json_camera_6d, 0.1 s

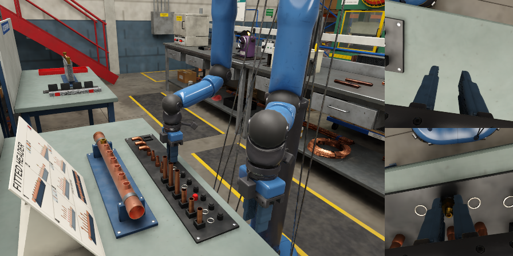R -79 119 1105, -2 92 38, 46 35 -82, 18. L 141 207 624, -2 92 38, 46 35 -82, 32. Base. Camera 555, 2 -92 -38
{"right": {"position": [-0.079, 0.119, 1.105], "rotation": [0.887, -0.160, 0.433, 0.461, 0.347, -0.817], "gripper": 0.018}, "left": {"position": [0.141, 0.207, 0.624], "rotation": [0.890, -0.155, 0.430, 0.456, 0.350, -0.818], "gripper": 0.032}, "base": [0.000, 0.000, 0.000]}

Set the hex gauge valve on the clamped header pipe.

{"right": {"position": [-0.079, 0.114, 1.103], "rotation": [0.887, -0.160, 0.433, 0.461, 0.347, -0.817], "gripper": 0.000}, "left": {"position": [0.141, 0.207, 0.624], "rotation": [0.890, -0.155, 0.430, 0.456, 0.350, -0.818], "gripper": 0.032}, "base": [0.000, 0.000, 0.000]}
